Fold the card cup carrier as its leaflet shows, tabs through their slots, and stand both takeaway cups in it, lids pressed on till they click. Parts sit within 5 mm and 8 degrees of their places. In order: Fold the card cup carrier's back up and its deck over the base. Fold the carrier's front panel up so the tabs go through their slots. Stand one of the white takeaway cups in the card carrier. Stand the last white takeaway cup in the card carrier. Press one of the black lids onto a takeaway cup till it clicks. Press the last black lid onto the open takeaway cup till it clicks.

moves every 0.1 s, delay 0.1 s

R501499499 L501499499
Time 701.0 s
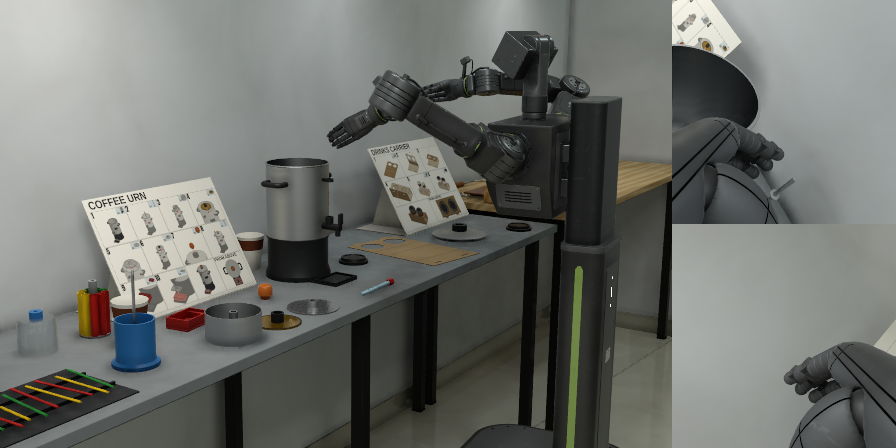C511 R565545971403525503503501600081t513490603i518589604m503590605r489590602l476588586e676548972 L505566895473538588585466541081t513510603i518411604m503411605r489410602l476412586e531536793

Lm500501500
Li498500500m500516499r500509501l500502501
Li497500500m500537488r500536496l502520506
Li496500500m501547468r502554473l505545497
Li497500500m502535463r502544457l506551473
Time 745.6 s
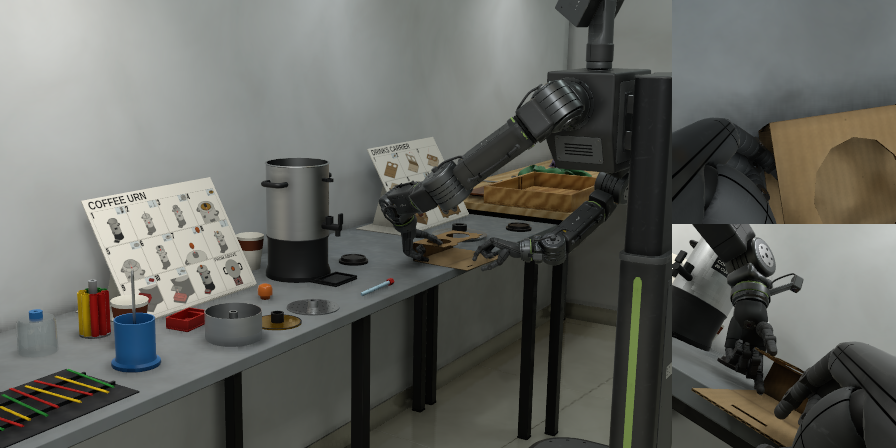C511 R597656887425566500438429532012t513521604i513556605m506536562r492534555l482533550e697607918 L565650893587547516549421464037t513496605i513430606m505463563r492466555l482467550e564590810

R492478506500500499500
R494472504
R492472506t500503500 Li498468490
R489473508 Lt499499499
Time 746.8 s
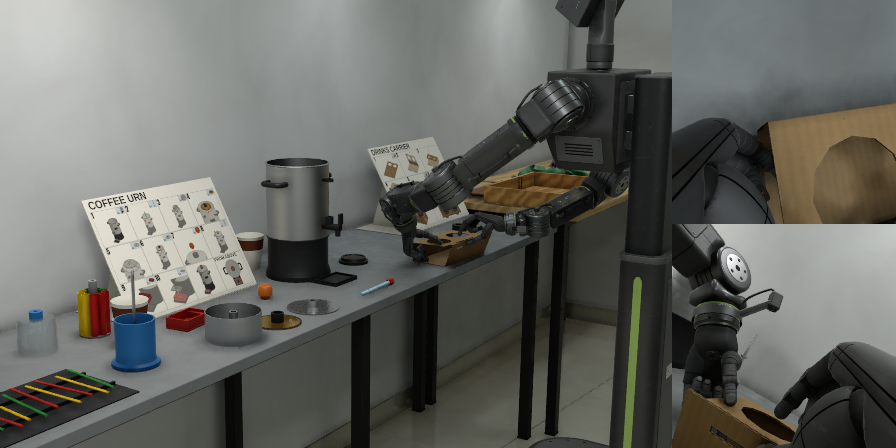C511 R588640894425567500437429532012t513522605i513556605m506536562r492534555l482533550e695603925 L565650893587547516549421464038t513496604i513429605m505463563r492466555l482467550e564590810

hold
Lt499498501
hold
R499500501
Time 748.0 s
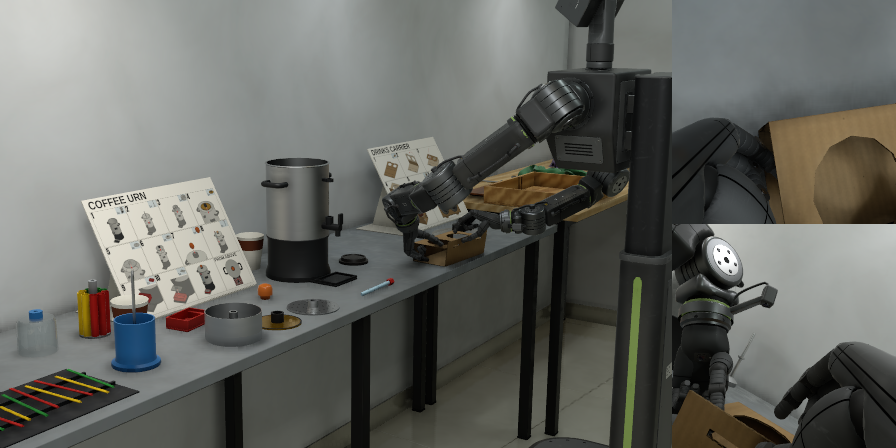C511 R585639897425567500437429532011t513523605i513556605m506536562r492534555l482533550e694602926 L565650893585550518553425461036t513495605i513429605m505463563r492466555l482467550e563590807

Lt499499499
R497500502
R497500502 L500506499499500499500
R497500503 L500506499498500498500
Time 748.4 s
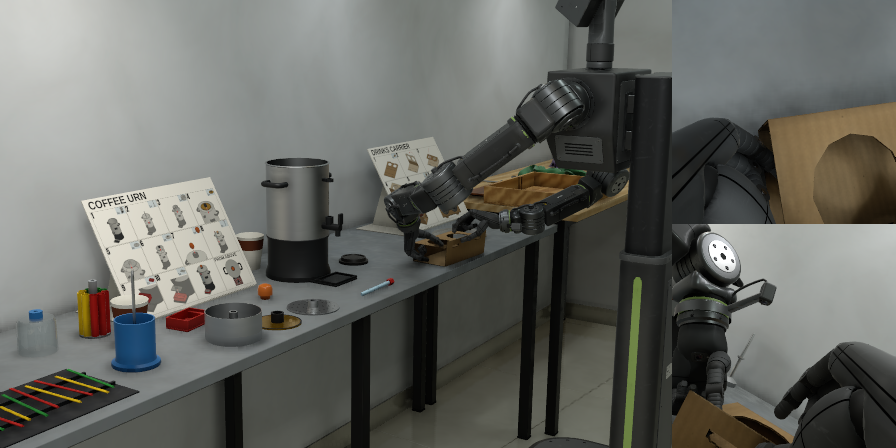C511 R584638897425567500437429532011t513522605i513556605m506536562r492534555l482533550e693602926 L565650893584551519554426460036t513495604i513429605m505463563r492466555l482467550e563590806

hold
Lt498500500
Rt499502499 Lt498500501
hold
Li497468490
hold
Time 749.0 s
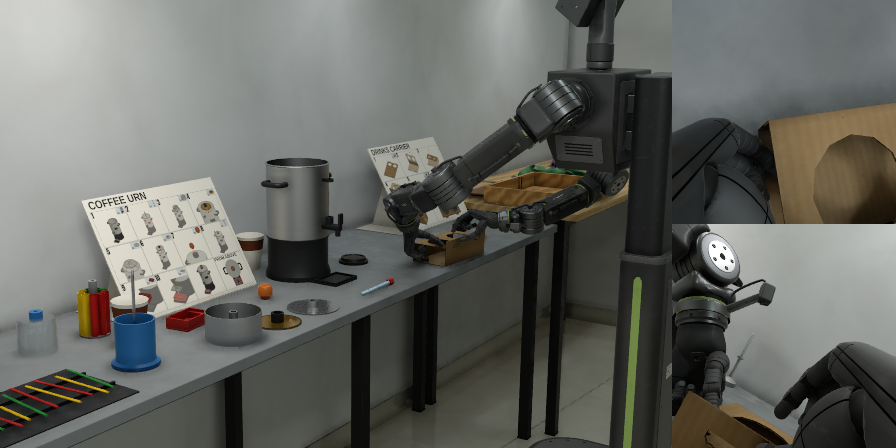C511 R584638898425567500437429532012t513522604i513556605m506536562r492534555l482533550e693602926 L565650893585550518553425460037t512496605i513429605m505463563r492466555l482467550e563590806

R498500501 Lt499499500i497468491
R497500503500499500500
R496500503
R497500503 Li497468490
R501501499 Lt500499500i496469490
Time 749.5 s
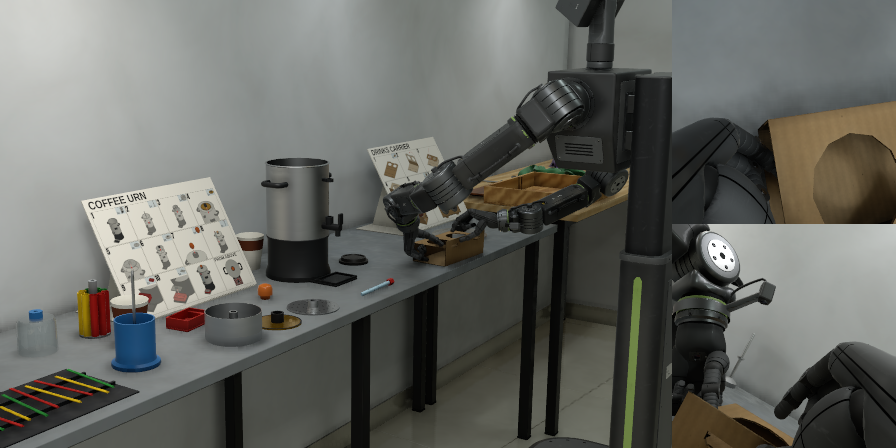C511 R583638898425567499437429532013t513521604i513556605m506536562r492534555l482533550e693602927 L565650893584550518553425460037t512495605i513428606m505463563r492466555l482467550e563590806

R507502494t498504500e503500500 Lt501500500i499490499m500500499
R509503492 Li499497500r500500499l500500499
R508502494t499502500 Li499499500
Rt501499500 Lm500500499
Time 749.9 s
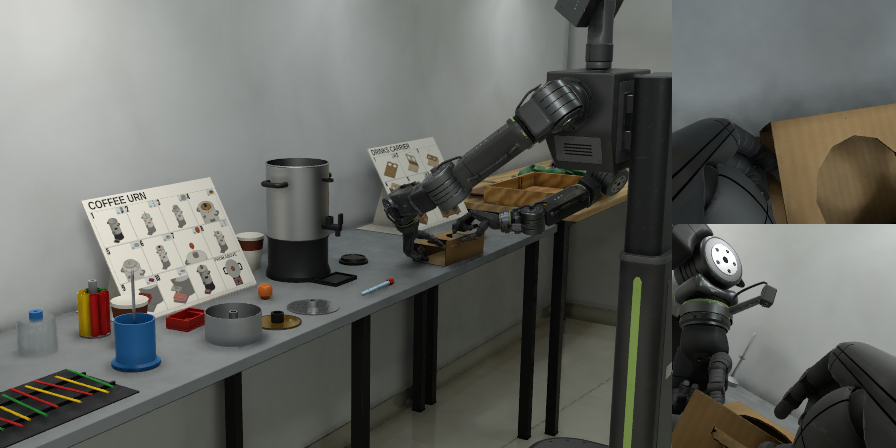C511 R585639896425567499437430532009t511524604i513556605m506536562r492534555l482533550e694602927 L564651893584550518553425461038t513498605i514433606m505463562r492466555l482467549e563590807

Rt501498500
L503503498
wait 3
R500501499
hold
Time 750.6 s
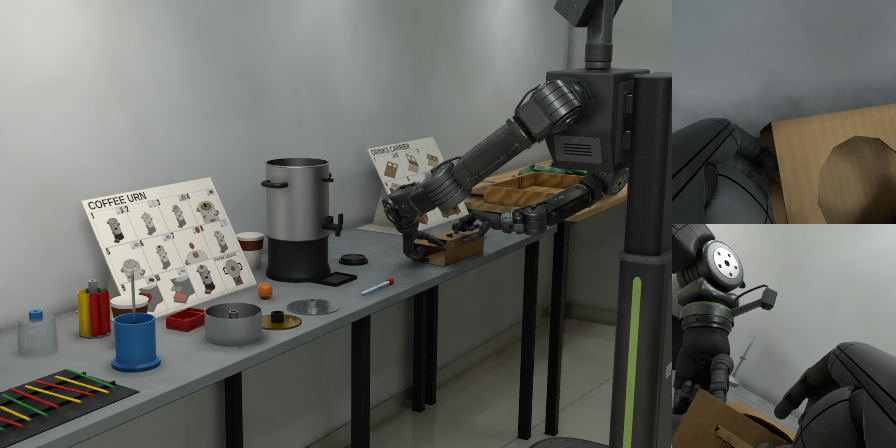C511 R586639896425567499437429532011t512522604i513556605m506536562r492534555l482533550e694602927 L565651893585550518553425461038t513499605i514434606m505463561r492466555l482467549e564590807

hold
hold
R503495499498499497500 L504500499
R506489499495498494500 L506496499
R509481502494497491500 L510490498
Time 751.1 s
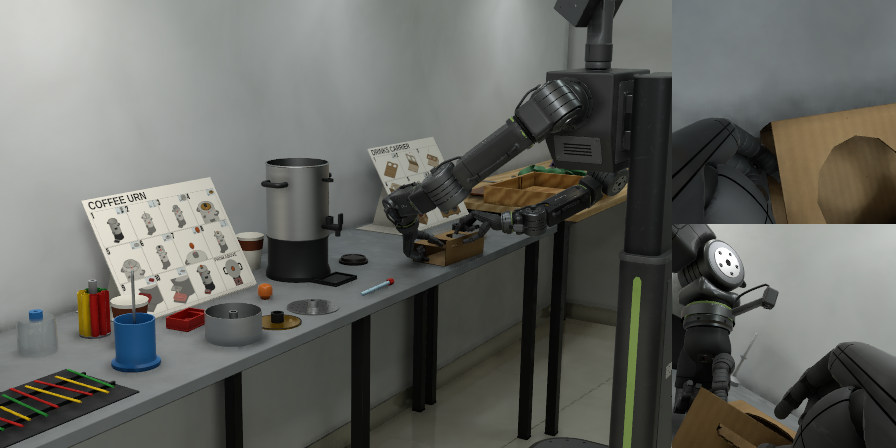C511 R586639896427568498435431532011t512522604i513556605m506536562r492534555l482533550e695601928 L565651893585550518553425461038t513498605i513433606m505463561r492466555l482467549e563590806

R510476504494497491500 L513485498
R510473507494497490500 L512482497t500498500i500497500
R510472510494497490500t501496500i500503500 L507481495t500499500m500500501r500500501l501500501
R511472514493497490500t501491500i500509500 L497484489
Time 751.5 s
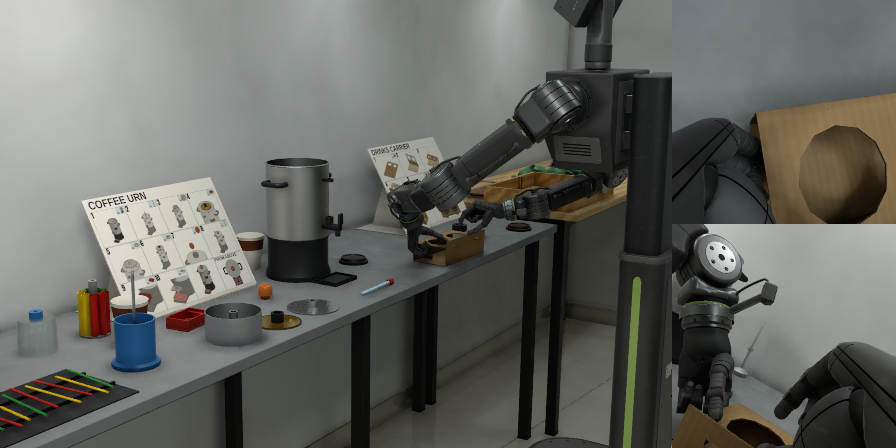C511 R589631897434575491427441535011t512522604i513557605m506536562r492534555l482533550e697594935 L568646893585550518553425461037t513495605i513427606m505463561r492466555l482467549e562589803

R512473519493496490500t500486500i500514500 L487487481
R512474524493496491500t500483500i500517500 L479490474
R512476527493496491500t500482500i500518500e510456526 L474491467500500501500t500504500i500496500
R513478530494497491500t500482499i500517499e510455523 L470489457501497505500t500510500i500490500
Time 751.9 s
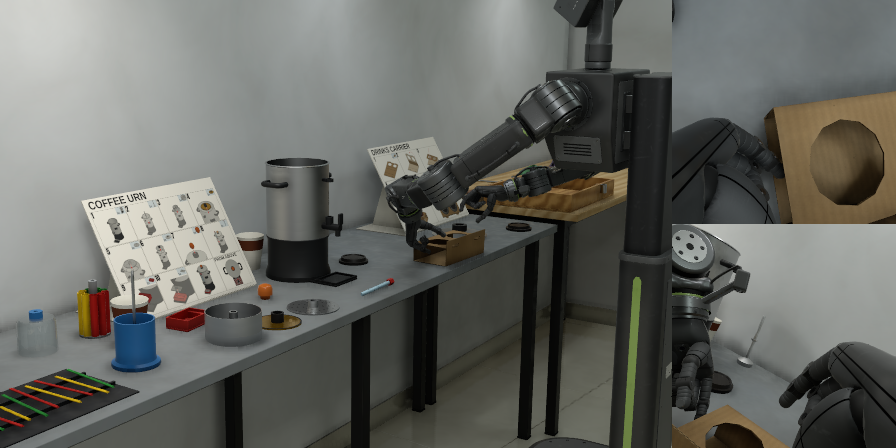C511 R593624903443580483421451536031t513509604i513570605m506536562r492534555l482533550e699585941 L565642888585550518553425461038t513495605i513427606m505463562r492466555l482467550e560588799

R513479531494497491500t500486499i500513499 L468485447502493510500t500514499i500486499
R513480531494497490500 L467482440503491514500t500511498i500489498
R513480531494497490500 L467480436503490516500e500473430
R513482532493497490500 L468480435504489516500t500503499e504469432
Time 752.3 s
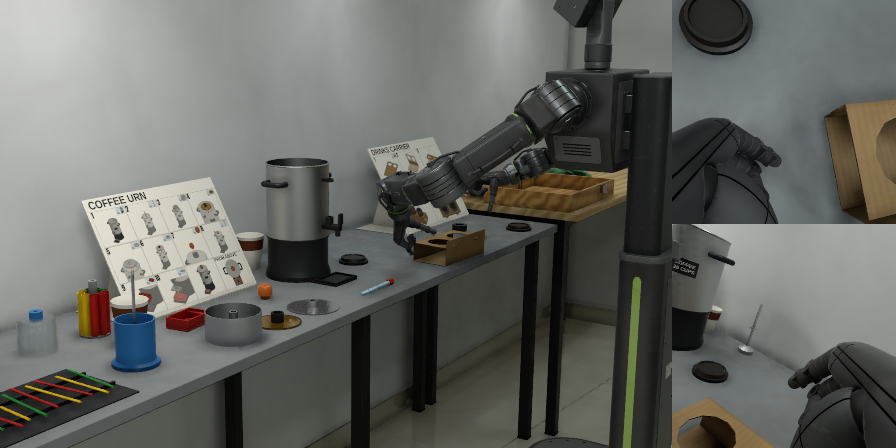C511 R598616914454585474414464536060t513490603i513588604m506536562r492534555l482533550e704567949 L553638870577559525564432464058t513509604i513413604m505463562r492466555l482467550e558581776

R513484534493497490500 L468480434504489516500
R514487535493497490500 L468481435503489517500
R514489535493497490500 L468481435503489517500
R514491536493497491500 L468480435503489517500
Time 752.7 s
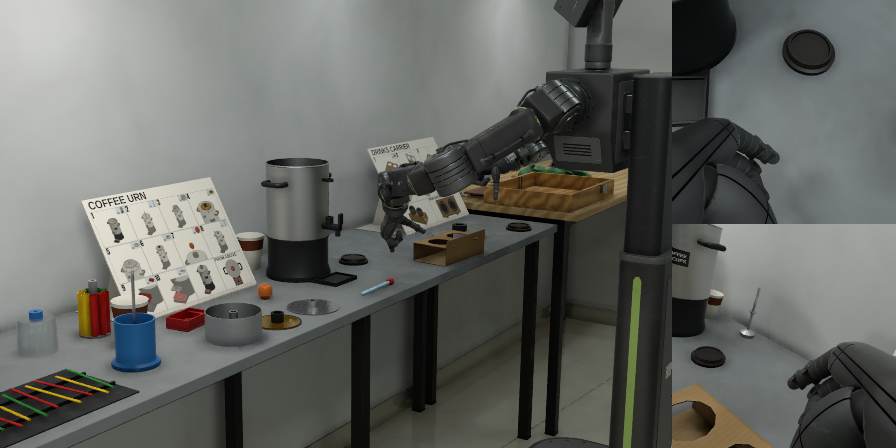C511 R602612925465587466409477535060t513490603i513588604m506536562r492534555l482533550e708554951 L541632849560571537580448471061t513511603i513411604m505463562r492466555l482467550e562569755

R514493536493498491500 L468480435504489517500
R514495536494498491500 L468480435504489517500
R515496536494497491500 L468481435504489517500
R515496535493496491500 L468481436503489517500
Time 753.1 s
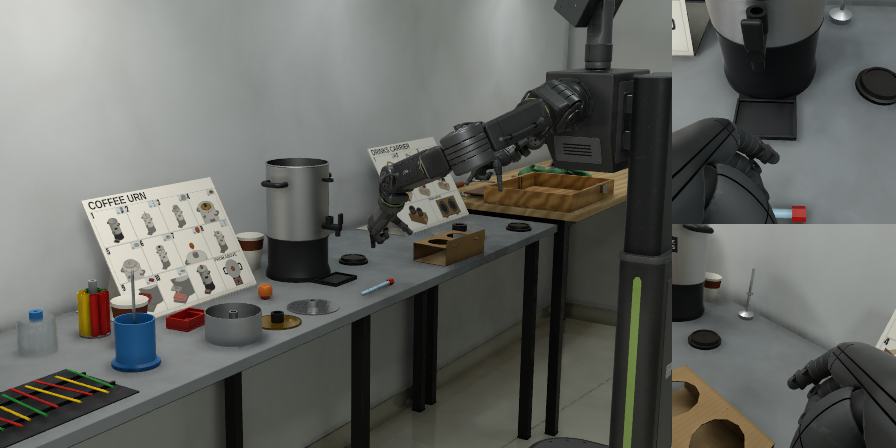C511 R607610937475588459406489534060t513490603i513588604m506536562r492534555l482533550e710549951 L529626828539579547592466481061t513511603i513411604m505463562r492466555l482467550e569554739

R514496533493496492500 L470482439503489516500
R510497523495497494500 L479487456502492511500
hold
hold
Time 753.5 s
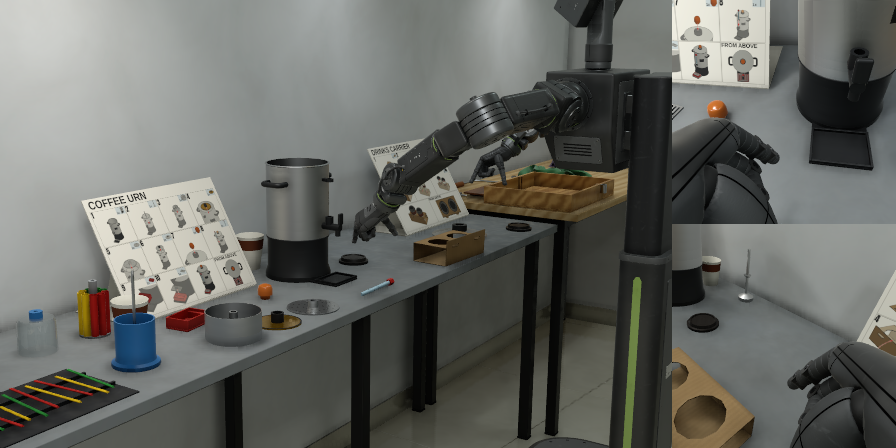C511 R612609947485587453405500531060t513490603i513588604m506536562r492534555l482533550e710548951 L520621810521582553598482490061t513511603i513411604m505463562r492466555l482467550e574542734

hold
hold
hold
hold
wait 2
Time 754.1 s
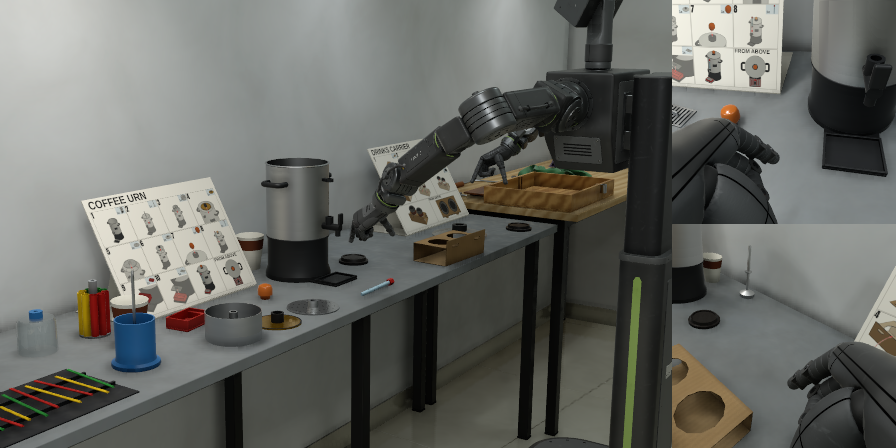C511 R612609947485587452405501530060t513490603i513588604m506536562r492534555l482533550e710548951 L519620809520583553598482491061t513511603i513411604m505463562r492466555l482467550e574542734

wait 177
B502500502
B508501510
L501500500 B517501522
B528502535
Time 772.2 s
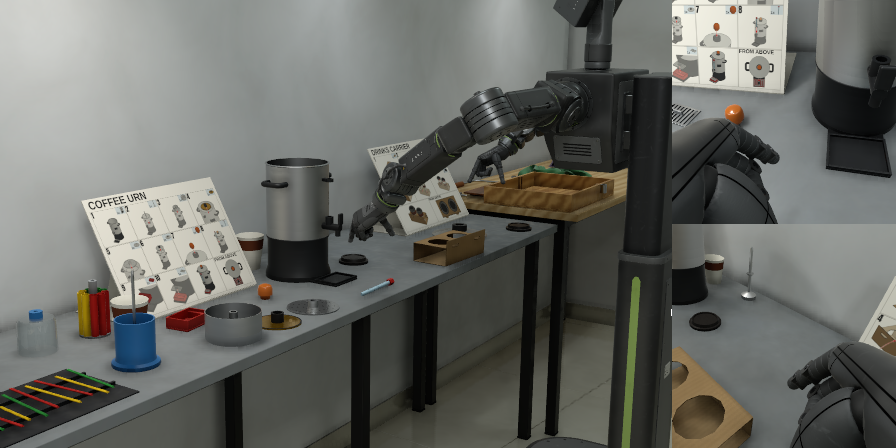C511 R606609947486587452404500527060t513490603i513588604m506536562r492534555l482533550e703548955 L518620806518583554598483494061t513511603i513411604m505463562r492466555l482467550e574542733

B537504547
B545506557
B551506565
B555507570
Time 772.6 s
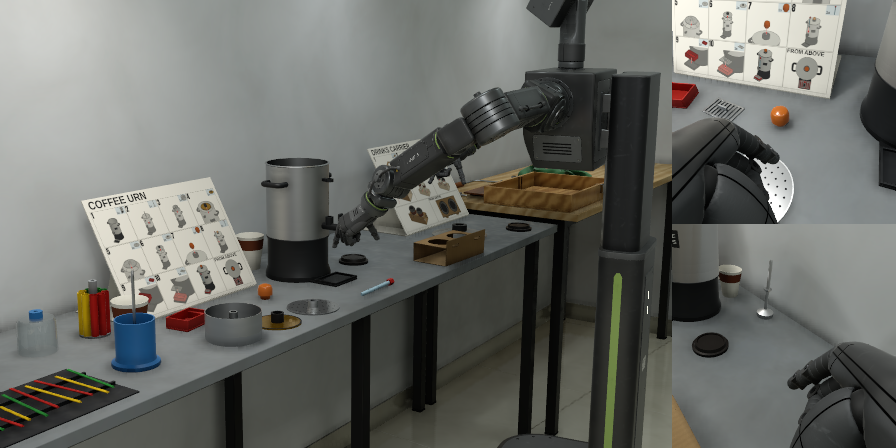C511 R575609945494587450401500514060t513490603i513588604m506536562r492534555l482533550e677548964 L507620793510583555598483508061t513511603i513411604m505463562r492466555l482467550e574542729

L500500499 B557507572
B557507572
B555507570
B551507565
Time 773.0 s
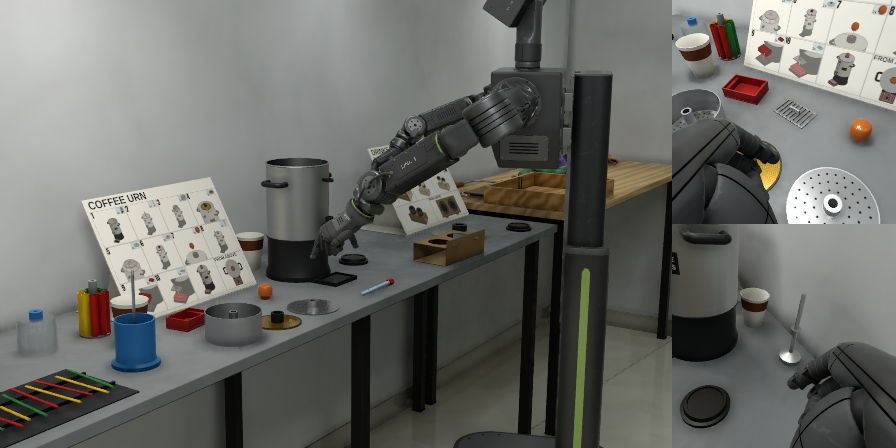C511 R529609933505587450400501492060t513490603i513588604m506536562r492534555l482533550e625548974 L495621770498583556594482529061t513511603i513411604m505463562r492466555l482467550e575542722

B545506558
B537504548
B529503537
B519502525
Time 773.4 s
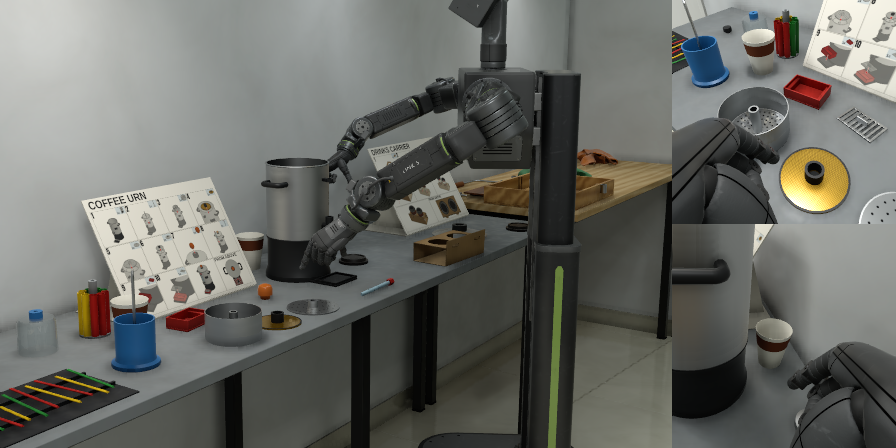C511 R494609916514587452403501474060t513490603i513588604m506536562r492534555l482533550e576548972 L490621749488583555588482545061t513511603i513411604m505463562r492466555l482467550e578541716

B509501512
hold
hold
hold
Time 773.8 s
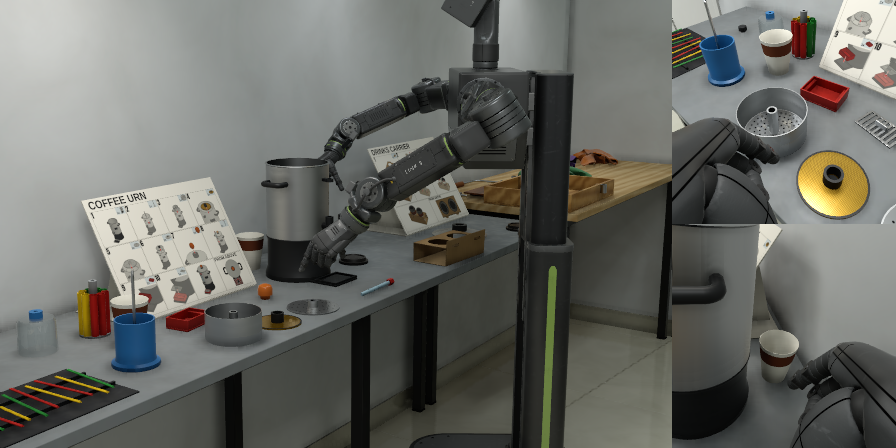C511 R491609913514587452404500472060t513490603i513588604m506536562r492534555l482533550e571548972 L491620747487583555587482547061t513511603i513411604m505463562r492466555l482467550e578542715

hold
hold
hold
hold
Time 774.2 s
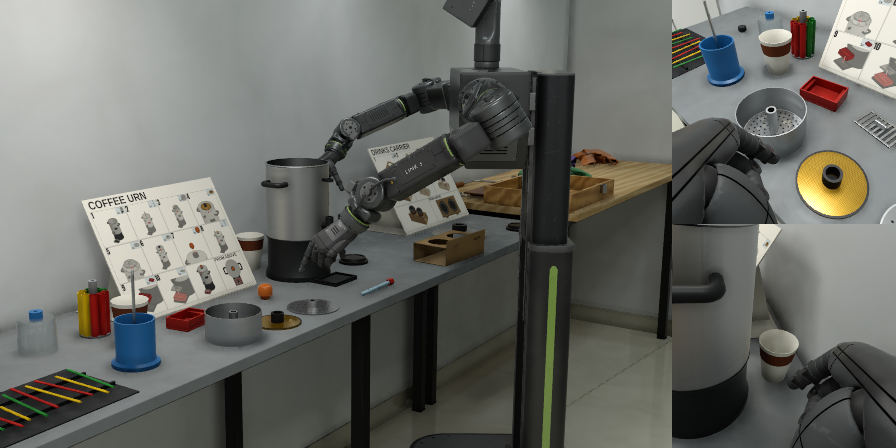C511 R490609913514587452404501472060t513490603i513588604m506536562r492534555l482533550e571548971 L490621747487583555587482547061t513511603i513411604m505463562r492466555l482467550e578542715

hold
hold
hold
hold
hold
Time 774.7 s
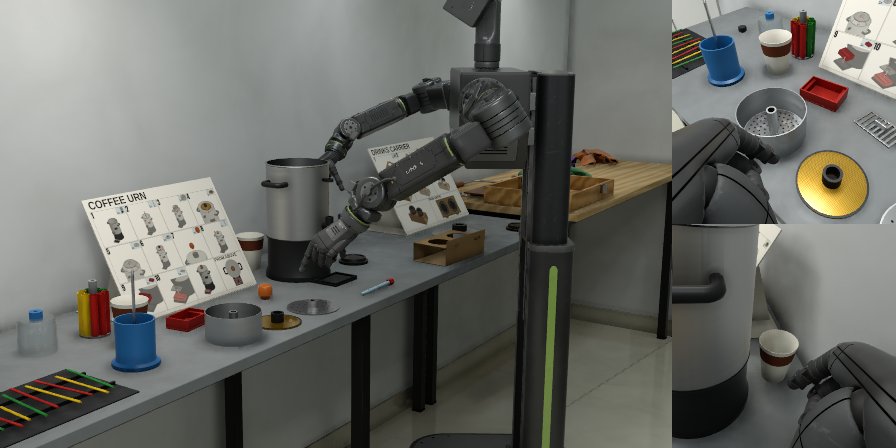C511 R491609913514587452404501472060t513490603i513588604m506536562r492534555l482533550e571548971 L490621747487583555587482547061t513511603i513411604m505463562r492466555l482467550e578542715

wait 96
R495496499505495502500
R489492498510489504500
R483490495513485506500
R480490493514483507500
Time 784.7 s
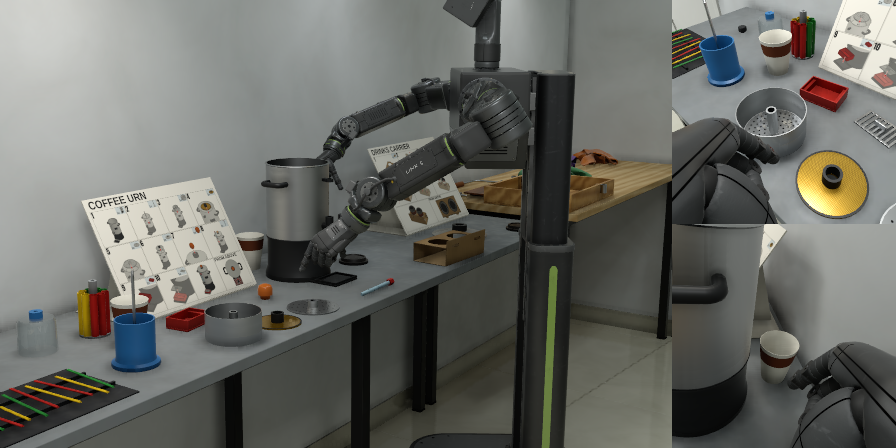C511 R489608913515589457405500468060t513490603i513588604m506536562r492534555l482533550e569548971 L490620747487583555587482547061t513511603i513411604m505463562r492466555l482467550e578542715

R478492489514483507500
R477493486513482507500
R475496483512482508500
R472498481511481508500
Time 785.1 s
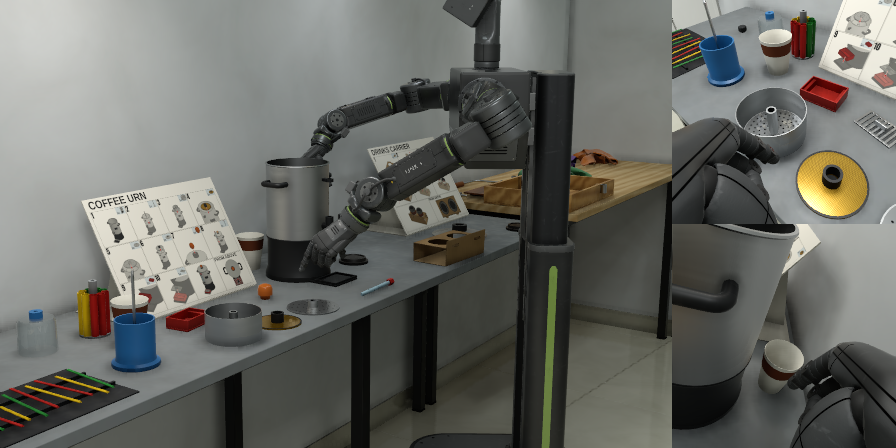C511 R482606911515595474413500450060t513490603i513588604m506536562r492534555l482533550e560548968 L490620747487583555587482547061t513511603i513411604m505463562r492466555l482467550e578542715

R470501480510480508500
R468503480509480508500
R467505480508480509500
R467507480508481510500e464504473
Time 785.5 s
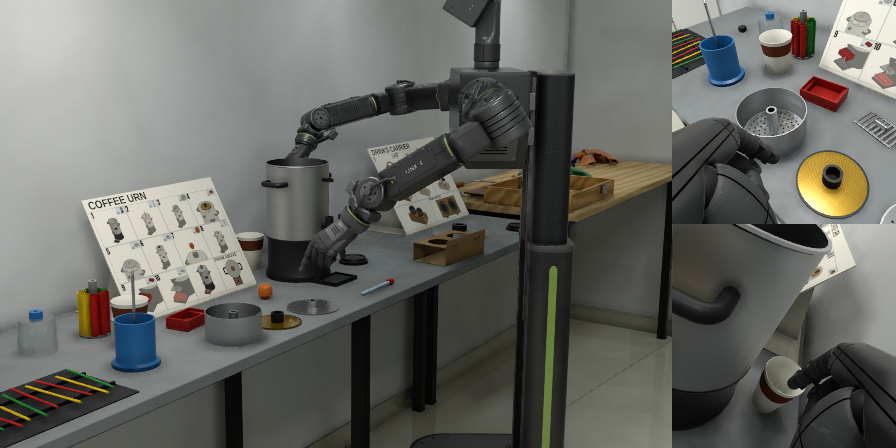C511 R472606905511599489427500432060t513490603i513588604m506536562r492534555l482533550e547550962 L490621747487583555587482547061t513511603i513411604m505463562r492466555l482467550e578542715

R467509481508483511500
R468511482508484512500
R470512483508486512500
R472513484508487513500
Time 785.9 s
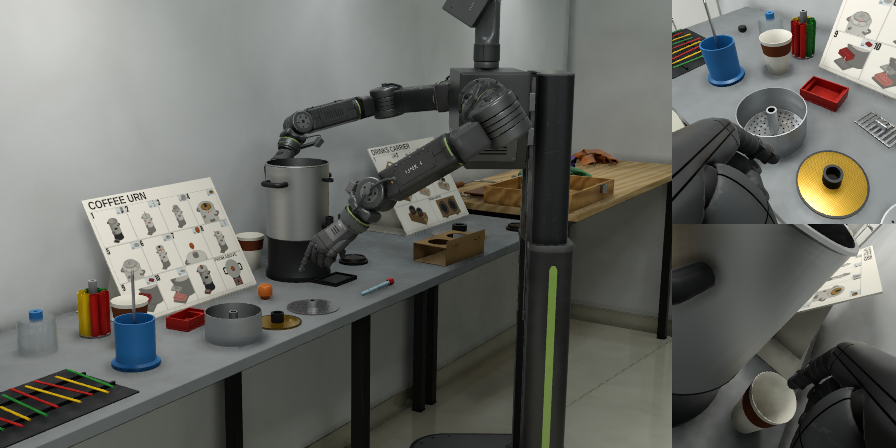C511 R460609899501600499443500418060t513490603i513588604m506536562r492534555l482533550e536551953 L490621747487583555587482547061t513511603i513411604m505463562r492466555l482467550e578542715

R474513485507488513500
R476514486507489513500
R477513486506489513500
R479512488505490512500
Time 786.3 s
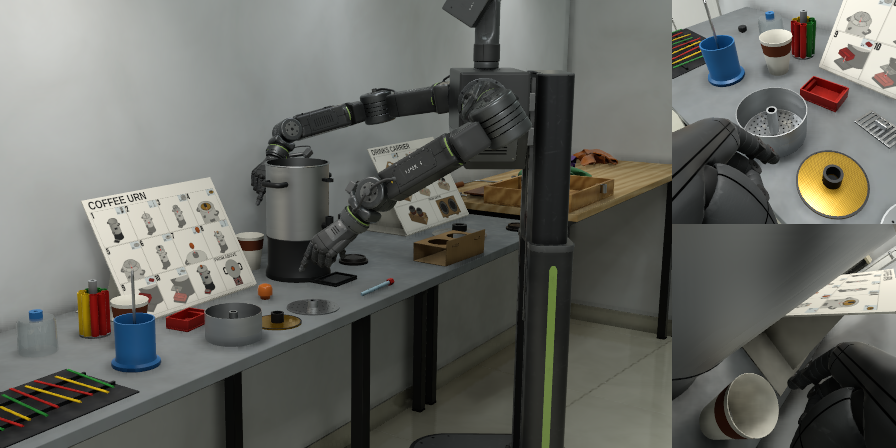C511 R450614894486599507455500411060t513490603i513588604m506536562r492534555l482533550e530555945 L490621747487583555587482547061t513511603i513411604m505463562r492466555l482467550e578542715

R485509491504493509500
hold
R498501499
hold
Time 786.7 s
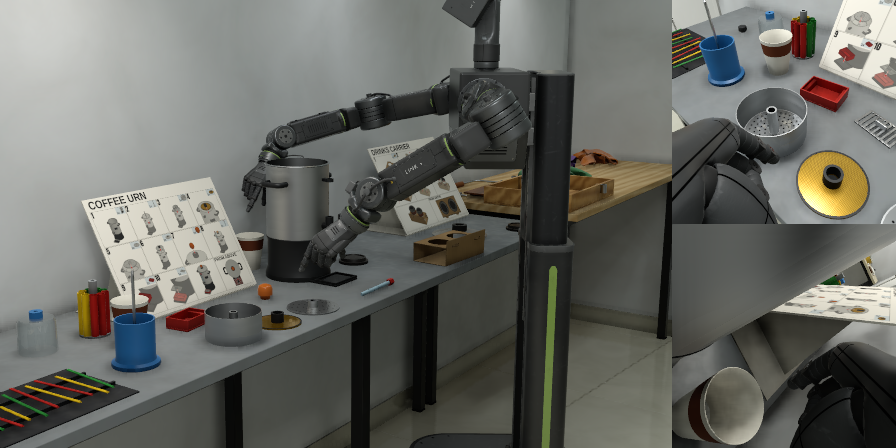C511 R444617891475596510464500407060t513490603i513588604m506536562r492534555l482533550e526558940 L490621747487583555587482547061t513511603i513411604m505463562r492466555l482467550e578542715

hold
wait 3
R502499501
hold
hold
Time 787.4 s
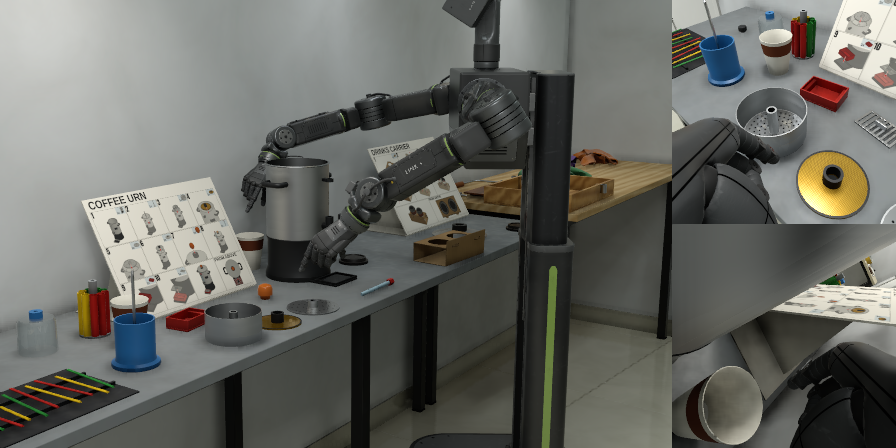C511 R444617891475596510464500407060t513490603i513588604m506536562r492534555l482533550e526558940 L490621747487583555587482547061t513511603i513411604m505463562r492466555l482467550e578542715

R501499501
hold
R501499501
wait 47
R499508494499498500500
R497517486499496500500
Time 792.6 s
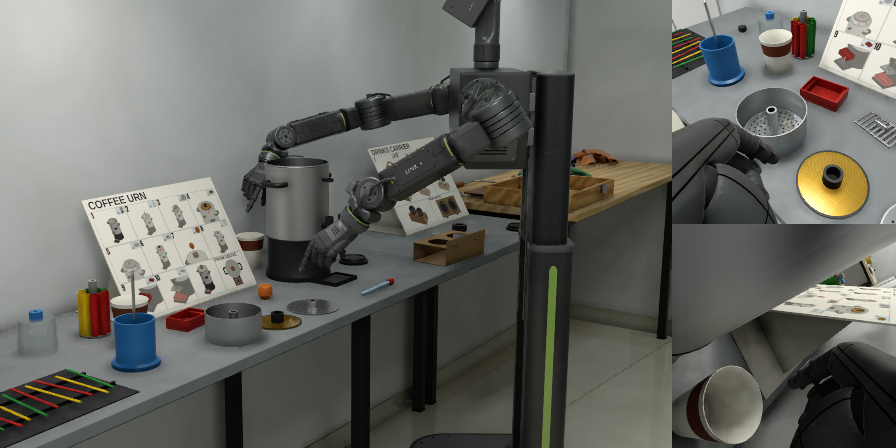C511 R444617890475596510464500407060t513490603i513588604m506536562r492534555l482533550e526558940 L490621747487583555587482547061t513511603i513411604m505463562r492466555l482467550e578542715

R495525480499495499500
R494527480500494499500
R495527482500495500500
R497525486500496500500
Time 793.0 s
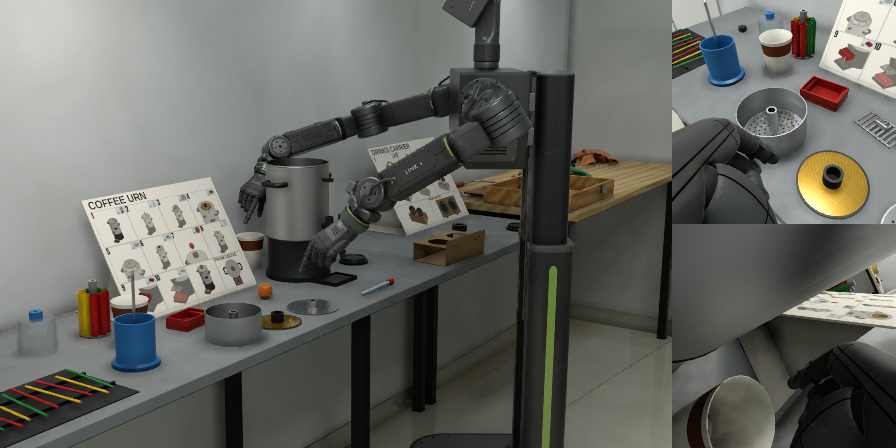C511 R441626884475597508470500405060t513490603i513588604m506536562r492534555l482533550e523564931 L490621747487583555587482547061t513511603i513411604m505463562r492466555l482467550e578542715

R499523492
R500520496
R500518499e498508488
R501517500e498507489
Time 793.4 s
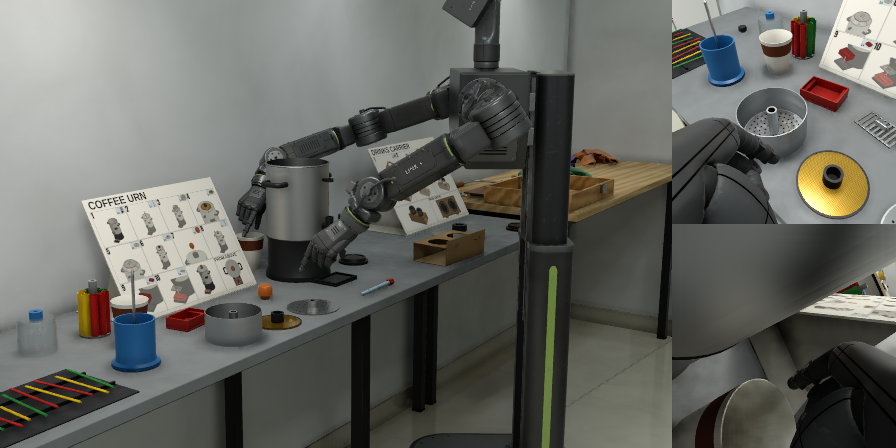C511 R441632882475597507472500404060t513490603i513588604m506536562r492534555l482533550e522568927 L490621747487583555587482547061t513511603i513411604m505463562r492466555l482467550e578542715

R501512501
hold
hold
Rt500507501i500497501
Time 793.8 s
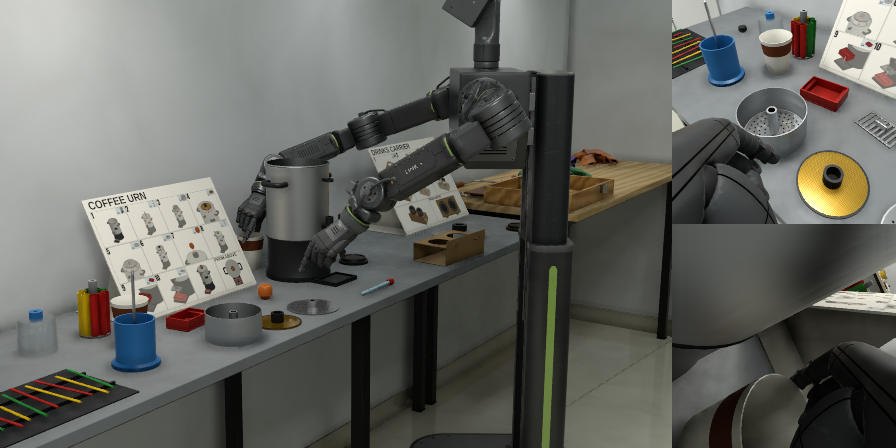C511 R441636881475597507472500404060t513490603i513588604m506536562r492534555l482533550e522569925 L490621747487583555587482547061t513511603i513411604m505463562r492466555l482467550e578542715

Rt500512501i500492501
Rt500515501i500488501
Rt500502501i500496501
Rt500505501i500495501m500500499r500500499l500500499
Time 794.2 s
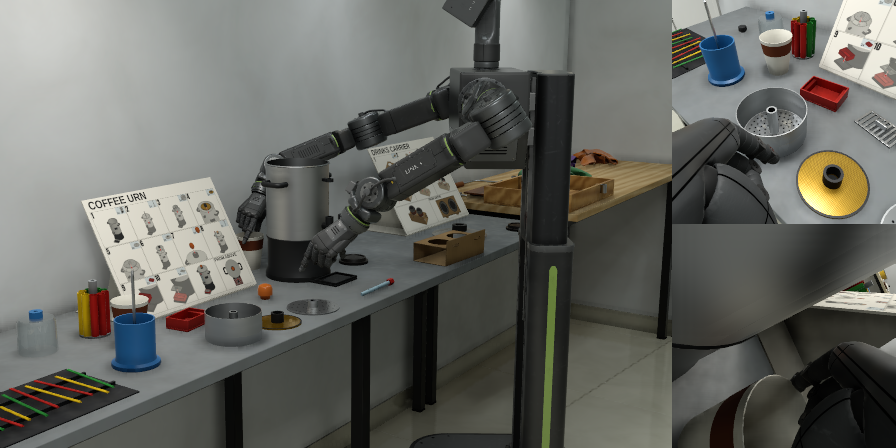C511 R441636881475597507472500404049t513498604i513582606m506536562r492534555l482533550e522569925 L490621747487583555587482547061t513511603i513411604m505463562r492466555l482467550e578542715

Rt500510502i500492502m500500497r500500497l501500498
hold
Rt500511501i500489502m500500497l501500498
Rm500500497r500500498l501500498
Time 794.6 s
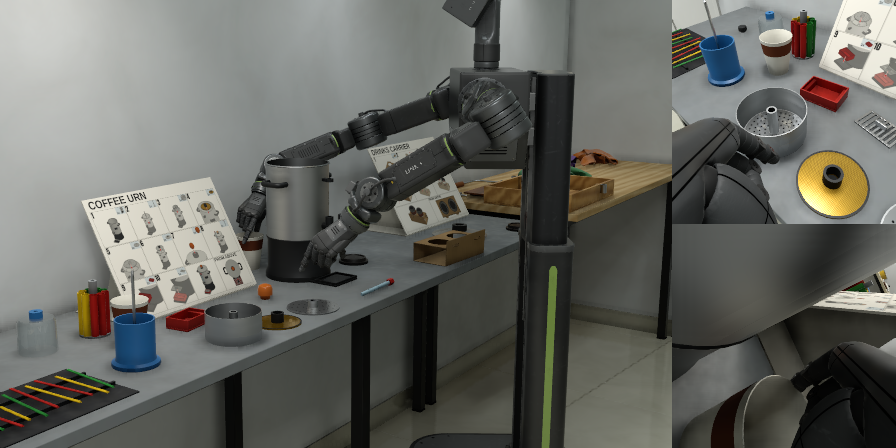C511 R441636881475597507472500404049t512498605i512583606m506536559r492534553l483533548e522569925 L490621747487583555587482547061t513511603i513411604m505463562r492466555l482467550e578542715

Rr500500498
Ri501490502m500500497r500500498l500500498
hold
Rm500500497r500500498l500500498
R502497502
R502492503
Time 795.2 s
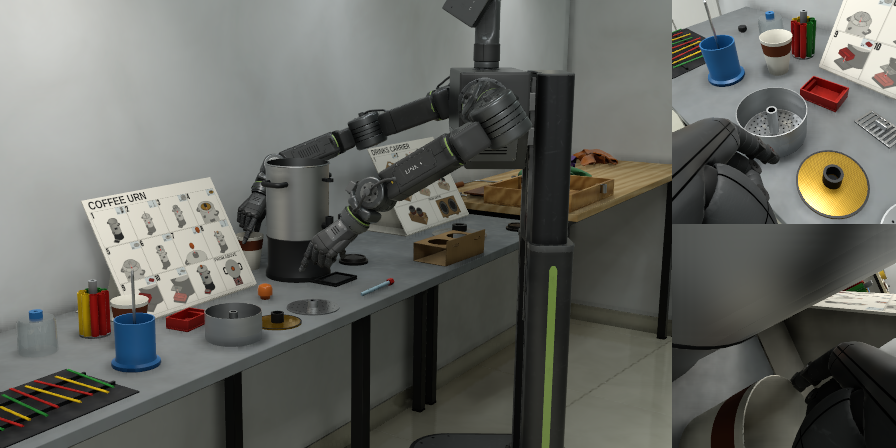C511 R441636881475597507472500404049t512498605i513583606m506537554r492534549l482533545e522569925 L490621747487583555587482547061t513511603i513411604m505463562r492466555l482467550e578542715

R504488508500503500500m500501499r500501498l500501499
R507487516500506500500
R511488524500509500500
R514487528500510500500
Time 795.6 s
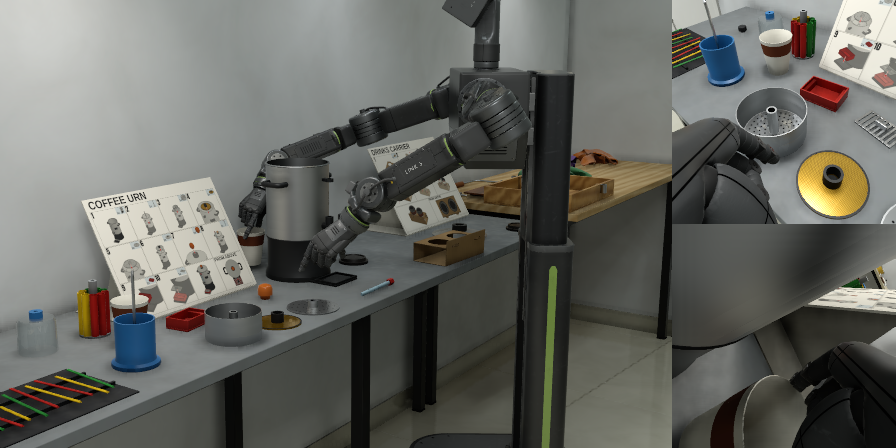C511 R442633885476597509468500405049t512498605i513582606m506537553r492534548l482534544e523567928 L490621747487583555587482547061t513511603i513411604m505463562r492466555l482467550e578542715

R517485529500508500500
R519482527500506500500
R524481524
R527480521e521483532
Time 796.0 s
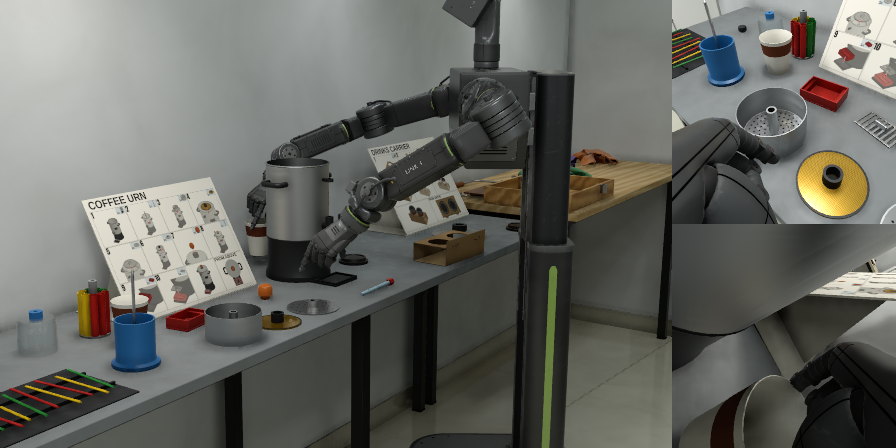C511 R447628894476596511460500408049t512498605i513582606m506537553r492534548l482534544e528563940 L490621747487583555587482547061t513511603i513411604m505463562r492466555l482467550e578542715

R531481518499501500500e522482531
R534484516t501510501r499501499l500501499
R536488514500502499500
R538491513500503499500
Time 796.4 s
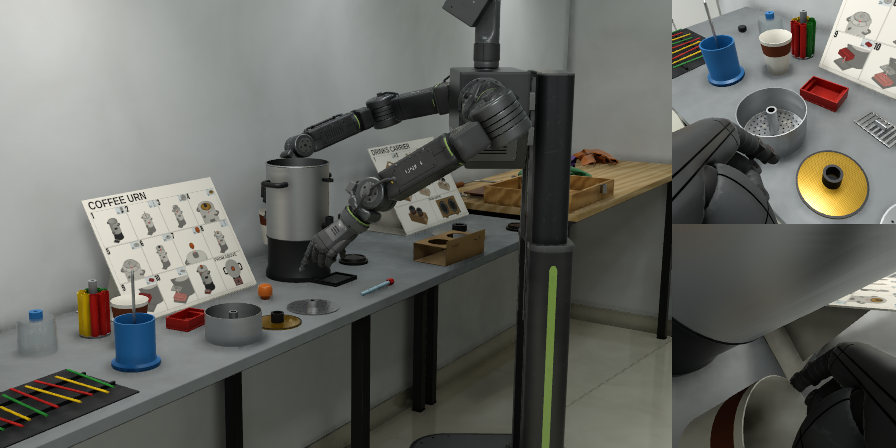C511 R458622900476596511458500409049t513498605i513582606m506537553r491535547l482535543e538556953 L490621747487583555587482547061t513511603i513411604m505463562r492466555l482467550e578542715

R538493514500504499500
R538495515500504500500
R536496517500504500500
R535497520500505500500
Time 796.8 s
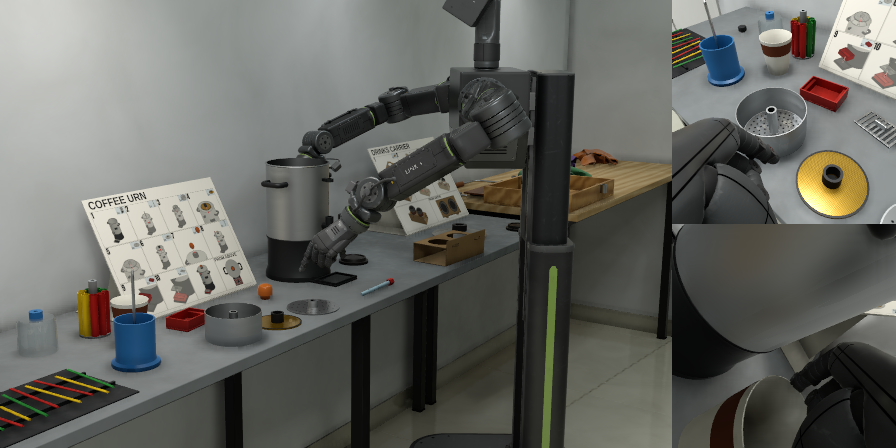C511 R470620905476596512454500411049t513498605i513582606m506537553r491535547l482535543e548554961 L490621747487583555587482547061t513511603i513411604m505463562r492466555l482467550e578542715

R533497523500506499500
R531497528500507499500
R528495532500509499500
R525492537500512500500
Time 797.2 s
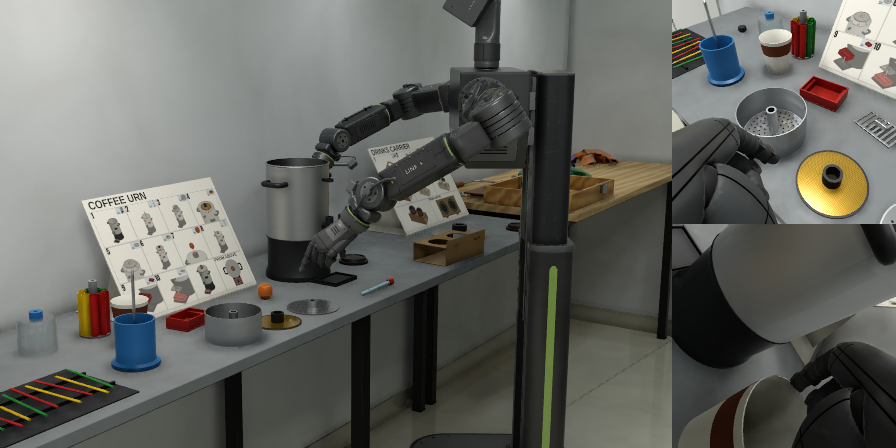C511 R480619912478597514448500414049t513498605i513582606m506537553r491535547l482535543e556552966 L490621747487583555587482547061t513511603i513411604m505463562r492466555l482467550e578542715

R519488541500516500500
R513484544500520500500
R507481545500522500500
R502480544500523500500
